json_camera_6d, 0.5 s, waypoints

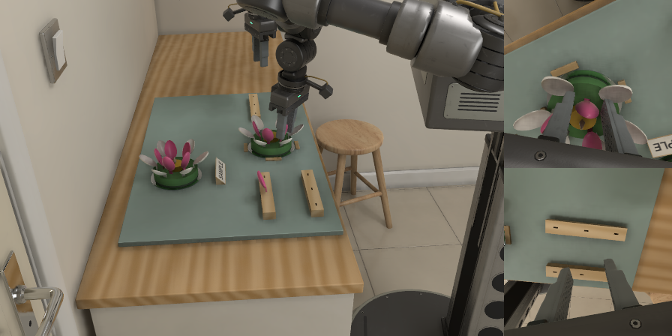R 24 -303 1508, 3 86 51, -38 -47 80, 38. L 82 -93 1336, -9 81 58, -55 45 -70, 33. Base. Camera 679, -3 -86 -51
{"right": {"position": [0.024, -0.303, 1.508], "rotation": [-0.925, 0.218, -0.312, -0.379, -0.466, 0.799], "gripper": 0.038}, "left": {"position": [0.082, -0.093, 1.336], "rotation": [0.831, 0.380, -0.405, -0.549, 0.449, -0.705], "gripper": 0.033}, "base": [0.000, 0.000, 0.000]}

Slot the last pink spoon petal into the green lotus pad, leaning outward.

{"right": {"position": [0.024, -0.303, 1.507], "rotation": [-0.925, 0.218, -0.312, -0.379, -0.466, 0.799], "gripper": 0.038}, "left": {"position": [0.075, -0.126, 1.287], "rotation": [0.643, 0.458, -0.614, -0.765, 0.355, -0.537], "gripper": 0.033}, "base": [0.000, 0.000, 0.000]}
